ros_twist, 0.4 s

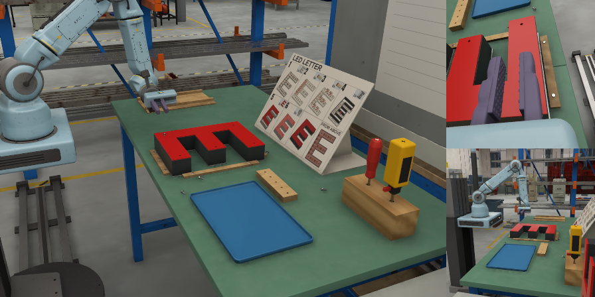R 449 -121 142, 1 -98 -20, -100 -1 -1, 16. Base. Camera 122 -1405 622, 36 83 -42, 92 -39 1

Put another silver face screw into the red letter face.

twist: {linear: {x: 0.000, y: -0.001, z: 0.004}, angular: {x: 0.00, y: 0.00, z: 0.00}}
gripper: {position: 0.016}
cmd_vel: {linear: {x: 0.000, y: -0.001}, angular: {z: 0.000}}
